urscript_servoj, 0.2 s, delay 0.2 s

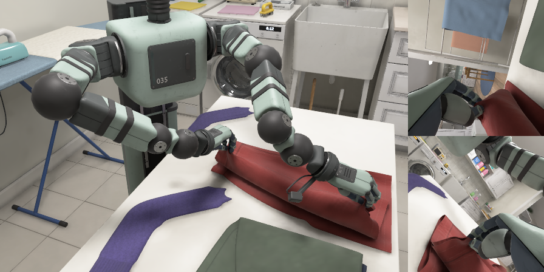R joints 101 31 50 118 -7 -22 -108, 313 57 84, -17 49 -86, -27 81 52, 0, tips 10 42 101, 18 47 105, 2 50 106, -11 42 102. L joints 97 -11 43 36 77 17 -19, 670 188 94, 3 54 -84, -87 -40 -29, 0, tips 10 -38 101, 15 -50 105, 4 -51 106, -10 -44 102. Torso joints 685. Base. Camera 1043 -430 640, -75 43 -51, 50 86 -1
servoj([1.7548, 0.5375, 0.8796, 2.0617, -0.1298, -0.3806, -1.8782]) # right
rq_move(255) # right
set_thumb([0.010, 0.042, 0.101]) # right
set_index([0.018, 0.047, 0.105]) # right
set_middle([0.002, 0.050, 0.106]) # right
set_ring([-0.011, 0.042, 0.102]) # right
servoj([1.6900, -0.2005, 0.7549, 0.6276, 1.3433, 0.2980, -0.3385]) # left
rq_move(255) # left
set_thumb([0.010, -0.038, 0.101]) # left
set_index([0.015, -0.050, 0.105]) # left
set_middle([0.004, -0.051, 0.106]) # left
set_ring([-0.010, -0.044, 0.102]) # left
set_torso([0.685])
set_base([0.000, 0.000, 0.0000])

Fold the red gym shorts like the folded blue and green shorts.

servoj([1.6808, 0.5491, 0.8551, 1.9926, -0.1834, -0.4693, -1.9398]) # right
set_thumb([0.016, 0.065, 0.087]) # right
set_index([0.017, 0.028, 0.097]) # right
set_middle([0.004, 0.038, 0.100]) # right
set_ring([-0.010, 0.042, 0.102]) # right
servoj([1.4989, -0.3622, 0.5637, 0.2273, 1.2761, 0.1605, -0.4641]) # left
set_thumb([0.017, -0.060, 0.089]) # left
set_index([0.017, -0.030, 0.096]) # left
set_middle([0.004, -0.039, 0.100]) # left
set_base([0.000, 0.000, -0.0003])
